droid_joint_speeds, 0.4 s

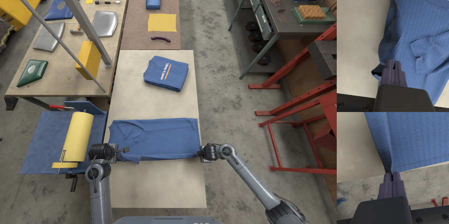R joints -8 32 -29 99 -59 -63 2, 263 -215 79, 0 0 -100, 100 -1 0, 4. L joints -28 -9 14 124 -12 -94 86, 259 289 192, 0 0 -100, 100 0 0, 2. Torso joints 693. Base. Head 0 69. Camera 216 0 980, 36 0 -93, 0 -100 0

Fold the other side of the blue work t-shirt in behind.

[0.06, -0.03, 0.00, -0.07, -0.02, 0.01, -0.01, 1.00, 0.18, 0.07, -0.03, -0.15, 0.03, -0.04, 0.03, 0.96, 0.000, 0.000, 0.000, 0.000, 0.00, 0.00]
